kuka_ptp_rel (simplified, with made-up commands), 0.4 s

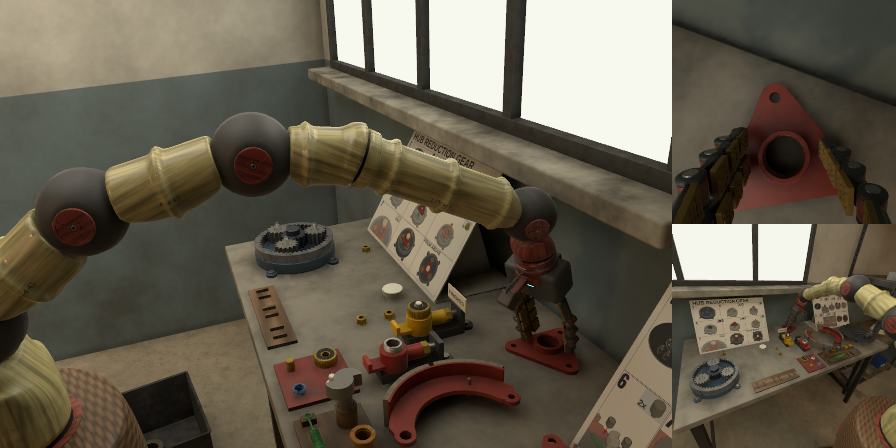R joints 30 52 15 48 14 48 -39, 811 -400 836, 34 1 -94, 2 -100 0, 64. Torso joints 122. Camera 21 -829 1432, 57 73 -39, 76 -64 -8

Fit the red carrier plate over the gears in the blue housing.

GRIP(36.5)
